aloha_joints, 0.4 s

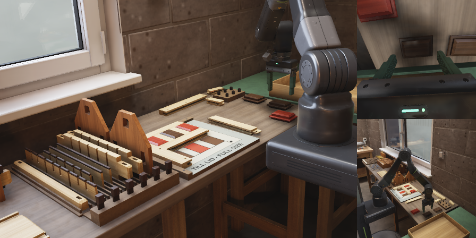R joints 37 46 91 0 42 -127, 408 -341 873, 0 1 -100, 100 -1 0, 85. Torso joints 484. Base. Camera -434 1043 1359, 67 -66 -35, -71 -70 -6
[0.643, 0.809, 1.596, 0.008, 0.737, -2.210, 0.77, 0.484, 0.000, 0.000, 0.000]

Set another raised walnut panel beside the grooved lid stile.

[0.641, 0.832, 1.599, 0.008, 0.711, -2.208, 0.77, 0.484, 0.000, 0.000, 0.000]
